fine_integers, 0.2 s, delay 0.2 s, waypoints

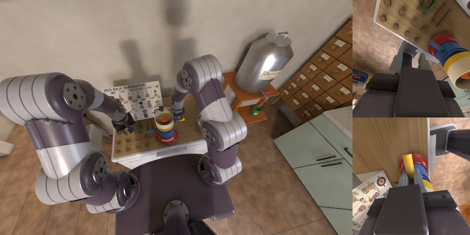R 401 -104 220, 0 0 -100, -100 0 0, 18. L 363 182 273, 0 1 -100, 36 -93 0, 44. Base. Camera 11 -14 886, 52 -12 -84, -22 -98 0
40142,-10375,22020,22155,-22214,-4,1783,36264,18160,27279,-30841,-5712,-72,4393,0,0,0

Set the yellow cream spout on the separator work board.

45785,-12644,27020,22128,-22214,-129,141,38117,12631,26279,-28615,-13187,-131,4393,26,2,-6
